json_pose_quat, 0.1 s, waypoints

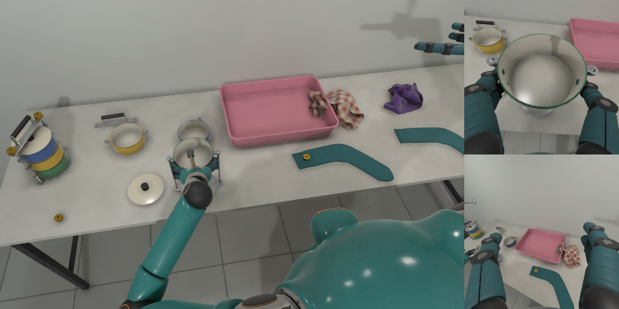R 386 -376 573, 93 22 -29, 20 -98 -9, 126, tips 0 -75 146, 12 74 147, -12 74 147. L 539 213 184, 79 -18 -58, -21 -98 2, 114, tips 0 66 146, 12 -67 147, -12 -63 147. Base. Camera -15 322 987, 54 -23 -81, -39 -92 0
{"right": {"position": [0.386, -0.376, 0.573], "rotation": [0.096, -0.802, -0.052, -0.587], "gripper": 0.126, "thumb": [0.000, -0.075, 0.146], "index": [0.012, 0.074, 0.147], "middle": [-0.012, 0.074, 0.147]}, "left": {"position": [0.539, 0.213, 0.184], "rotation": [0.057, 0.885, -0.087, 0.455], "gripper": 0.114, "thumb": [0.000, 0.066, 0.146], "index": [0.012, -0.067, 0.147], "middle": [-0.012, -0.063, 0.147]}, "base": [0.000, 0.000, 0.000]}

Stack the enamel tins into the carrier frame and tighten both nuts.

{"right": {"position": [0.386, -0.375, 0.573], "rotation": [0.096, -0.802, -0.050, -0.588]}, "left": {"position": [0.539, 0.213, 0.182], "rotation": [0.057, 0.884, -0.087, 0.456], "gripper": 0.099, "thumb": [0.000, 0.042, 0.149], "index": [0.012, -0.048, 0.150], "middle": [-0.012, -0.046, 0.150]}}
